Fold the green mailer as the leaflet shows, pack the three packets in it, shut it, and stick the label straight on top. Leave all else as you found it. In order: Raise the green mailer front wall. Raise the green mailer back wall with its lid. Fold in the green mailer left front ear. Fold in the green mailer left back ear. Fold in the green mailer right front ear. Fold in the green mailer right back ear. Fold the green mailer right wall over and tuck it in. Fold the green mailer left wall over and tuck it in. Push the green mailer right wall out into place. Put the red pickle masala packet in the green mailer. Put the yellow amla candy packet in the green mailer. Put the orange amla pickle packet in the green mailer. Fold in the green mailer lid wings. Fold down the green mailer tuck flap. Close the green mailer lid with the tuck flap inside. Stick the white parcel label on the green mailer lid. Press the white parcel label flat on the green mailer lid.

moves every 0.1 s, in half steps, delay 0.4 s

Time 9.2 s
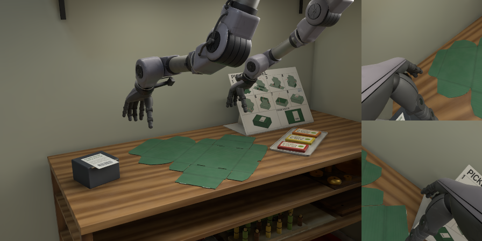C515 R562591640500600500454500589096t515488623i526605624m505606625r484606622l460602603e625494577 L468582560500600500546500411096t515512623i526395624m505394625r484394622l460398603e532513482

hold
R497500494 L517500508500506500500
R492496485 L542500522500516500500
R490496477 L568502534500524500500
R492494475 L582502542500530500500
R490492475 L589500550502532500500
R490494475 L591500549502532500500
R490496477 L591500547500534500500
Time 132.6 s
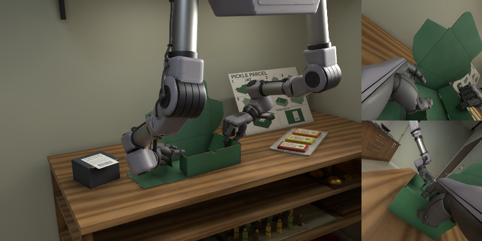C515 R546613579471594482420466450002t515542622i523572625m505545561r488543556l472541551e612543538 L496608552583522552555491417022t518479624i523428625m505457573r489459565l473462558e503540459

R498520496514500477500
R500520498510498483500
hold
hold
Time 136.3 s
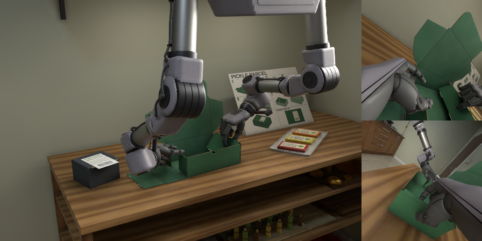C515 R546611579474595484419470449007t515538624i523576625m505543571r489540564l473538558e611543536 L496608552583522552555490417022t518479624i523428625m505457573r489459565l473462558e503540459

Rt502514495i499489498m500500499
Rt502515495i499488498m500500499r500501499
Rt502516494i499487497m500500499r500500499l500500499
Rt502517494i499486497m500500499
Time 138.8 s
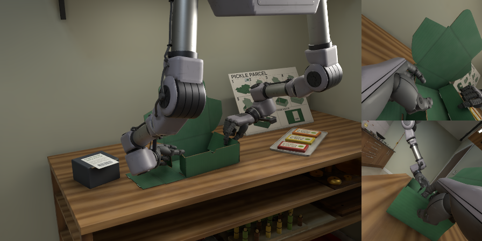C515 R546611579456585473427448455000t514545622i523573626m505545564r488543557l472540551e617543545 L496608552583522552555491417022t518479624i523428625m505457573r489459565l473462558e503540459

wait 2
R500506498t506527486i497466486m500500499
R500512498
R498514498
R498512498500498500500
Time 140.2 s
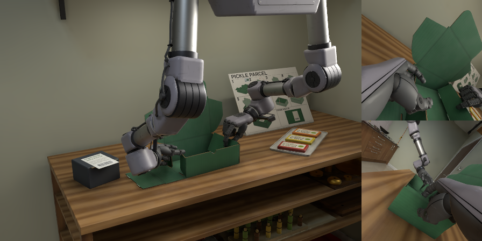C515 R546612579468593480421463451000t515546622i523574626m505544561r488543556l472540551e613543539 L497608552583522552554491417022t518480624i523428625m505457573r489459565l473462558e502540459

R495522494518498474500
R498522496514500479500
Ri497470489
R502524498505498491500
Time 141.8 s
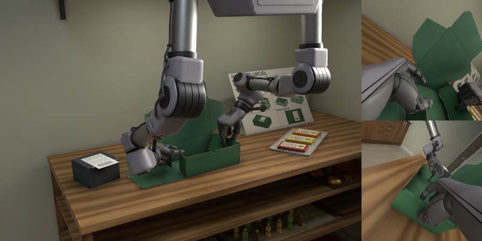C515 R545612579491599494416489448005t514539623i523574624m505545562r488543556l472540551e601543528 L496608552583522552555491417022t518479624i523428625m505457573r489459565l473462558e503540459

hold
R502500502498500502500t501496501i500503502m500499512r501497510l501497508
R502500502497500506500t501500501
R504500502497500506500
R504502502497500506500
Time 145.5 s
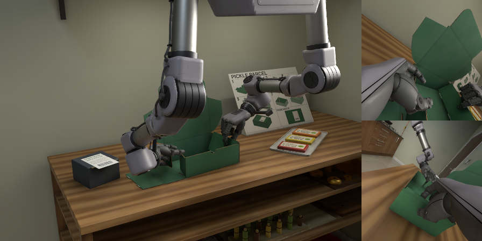C515 R546611579474595484419470450000t514546623i523573625m505544566r488542558l472539553e611543536 L496608552583522552555490417022t518479624i523428625m505457573r489459565l473462558e503540459

R504504500484498524500t505527485i498471490m500500499r500500499l500501499
R502502500488500521500t505527485i497469489
R502500500492500517500t505527485i497467488m500500499
R500500500
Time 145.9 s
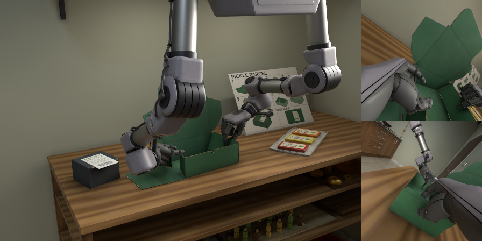C515 R546611579468592480421462452000t514547623i523574625m505545565r488542558l472539552e614543540 L496608552583522552555490417022t518479624i523428625m505457573r489459565l473462558e503540459

Rt505525486i497465486m500500499r500501499
R500500498498498502500
hold
hold
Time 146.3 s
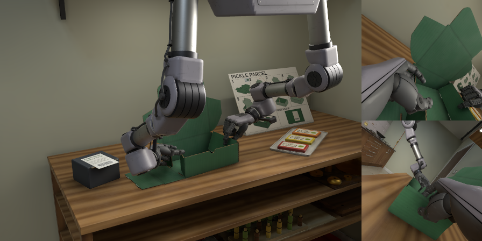C515 R546611579456586473427448455000t514550622i523575626m505545564r488542557l472540551e617543545 L496608552583522552555490417022t518480624i523428625m505457573r489459565l473462558e503540459

hold
hold
hold
Rt506524487 L500502498t497502500i500497500l500500501
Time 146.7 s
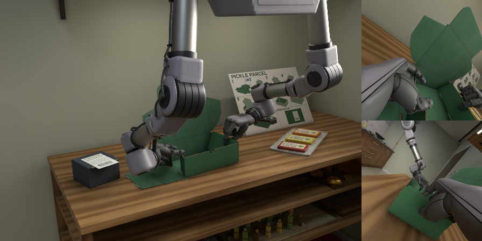C515 R546612579455585473427448456000t514550622i523575626m505545563r488543556l472540551e617543545 L496608552583522552555490417022t518480624i523428625m505457573r489459565l473462559e503540459

Lt497503500m500500501r500501501
Li500496501
L500502498t497504500
Lt496504500i500496501
Li500497500
Lt495504500
Lt495504500
R500504500t505523488 Lt494505500i500497500
R500510500
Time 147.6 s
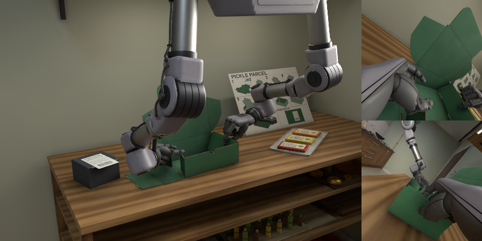C515 R546612579455585473427448456000t514550622i523575626m505545563r488543556l472540551e617543545 L496608552583522552555490417025t518481624i523425626m505457574r489460566l473462559e503540459

R500512500
R498512500500498500500t508523487 Lt499500500i500501500
R498510498503498492500 Lt503495499i500504499m500500499
R498508496508498483500 Lm500500498r500499498l500500498
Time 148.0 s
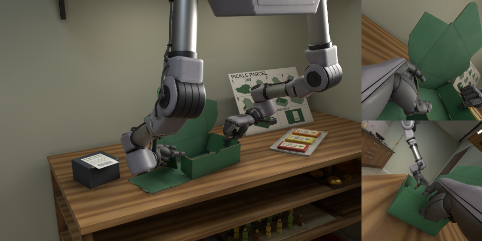C515 R546613579455585473427448456000t512550622i523574626m505545563r488543556l472540551e616543546 L496608552583522552555490417031t512486624i523422626m505457574r489460566l473462559e503540459

R495506494514500477500t507520490 Lt503495500i500503500m500500497r500500497
R493508495517500472500 Lt501501501i500499501m500500501r500500501l500500501
R493512495519500470500 Lr500500502
R493514495519500468500t506526484i497467488 Lt500502500m500500503
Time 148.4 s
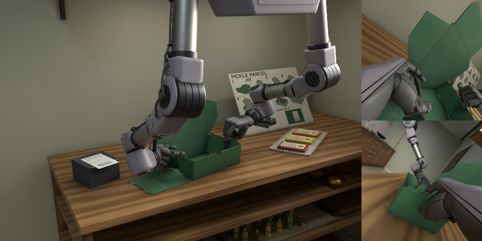C515 R546613579460588475425453454000t513551621i523575626m505545563r488543556l472540551e615543544 L496608552583522551554490417026t514482624i523425625m505457573r489460566l473462559e502540459

R493518495519500466500 Lm500499502
R493520495519500466500
R493522495517500470500
R493524495512498477500
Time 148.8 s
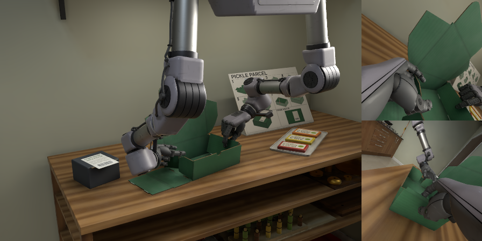C515 R546612579477596487418473449000t513551622i523574625m505543559r488543556l472540551e609543535 L497608552583522551554490417027t515483625i523425626m505457574r489460566l473462560e502540459

R495524494508498483500 Li500500499
R498526496
R500524498503500492500
Ri498471490 Lm500500499
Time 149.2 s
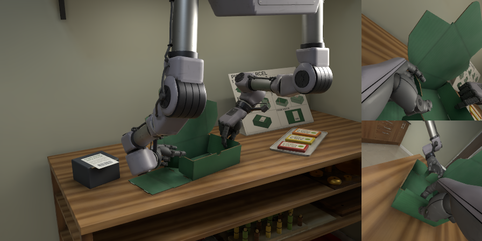C515 R546612579492600496415491448000t513550622i523573625m505543558r488543556l472540551e600542528 L497608552583522551554490417028t515483624i523424626m505456575r489460566l473462560e502540459

hold
hold
R502518500500500500500
R504512502496500504500
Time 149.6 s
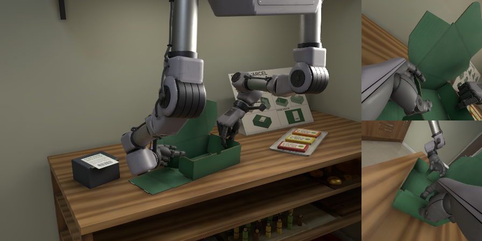C515 R546612579495600497415494447000t513549622i523571624m505545562r488543556l472540551e598542527 L496608552583522551554490417028t515483624i523425625m505456575r489460566l473462560e502540459

R506510501495500509500
R506508503493500511500
R506508503490500517500
R506506503488498523500
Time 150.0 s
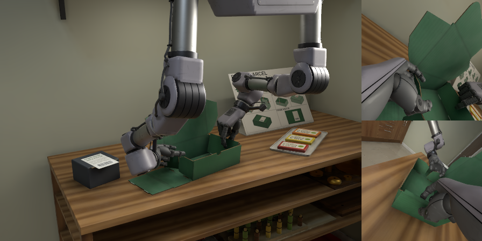C515 R546612579492600495415491448000t512549622i523571624m505545563r488543556l472540551e600543528 L496608552583522551554490417028t515483624i523425625m505456574r489460566l473462560e502540459

R506506503486498525500
R506506503485500528500
R506504503483500528500
R506504501484498526500t507525485i497469488
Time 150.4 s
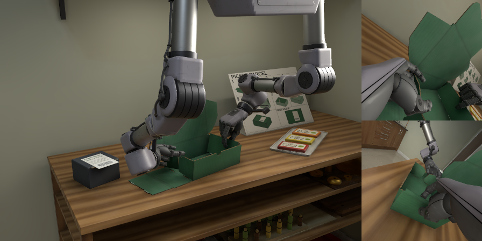C515 R546612579479597487418476449000t512550621i523572625m505545563r488543556l472540551e608543534 L496608552583522551554490417028t515483624i523424625m505456574r489460566l473462560e503540459

R502502502488498521500
R502502502491500515500t507523486i497467487
R502504502495500509500 Lm500501500
R500506500t507522488
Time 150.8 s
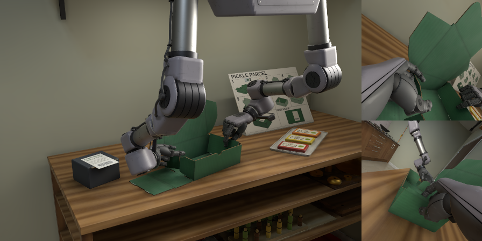C515 R547613579462589476424455453000t512552621i523573625m505545563r488543556l472540551e615543543 L496608552583522551554490417027t515483624i523424625m505456574r489460566l473462560e503540459

R500506500 Li500500501
R498506498500498500500
R498506498503498494500
R498506496509498485500 Lm500499500
